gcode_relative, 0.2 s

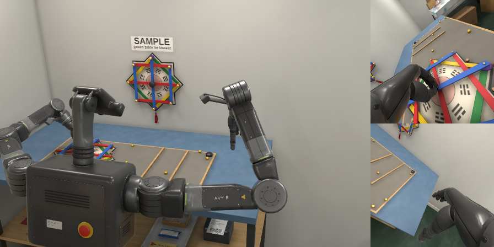R 365 -413 277, 0 0 -100, 100 0 0, 96, tips 15 -12 123, 21 106 124, 4 106 125, -13 107 122, -28 104 102. L 588 323 47, -1 -9 -100, -10 99 -9, 0, tips 15 -42 123, 23 -54 125, 7 -58 125, -10 -43 56, -22 -42 51. Base. Camera -836 -599 853, 88 27 -39, 28 -96 -3

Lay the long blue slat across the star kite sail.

T2 M100 (thumb) -0.9 7.8 1.9
T2 M100 (index) -0.1 -5.2 0.5
T2 M100 (middle) 0.3 -4.1 0.3
T2 M100 (ring) 0.2 0.2 3.2
